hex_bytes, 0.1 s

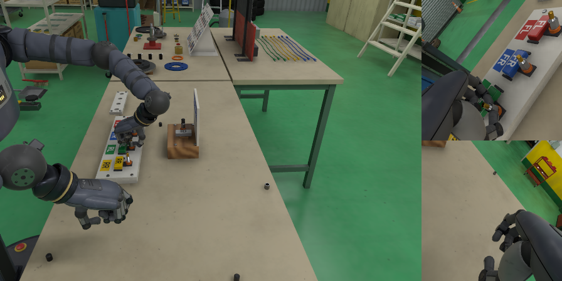R -196 498 473, 6 100 2, 87 -6 48, 15, tips 17 26 106, 17 68 108, 7 44 74, -10 40 66, -21 39 59. L -249 585 895, -6 100 1, 95 6 -32, 3, tips 19 -33 106, 18 -58 108, 7 -45 63, -10 -42 56, -22 -41 52. Base. Camera 621, 2 52 85, 100 -3 0

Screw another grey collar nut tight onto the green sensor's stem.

800800800800800800D9C8008008008008008008008008008008008008008008007FF7FB7FF7F17EC813FFF800800800800800800800800800800800800800800800800800800
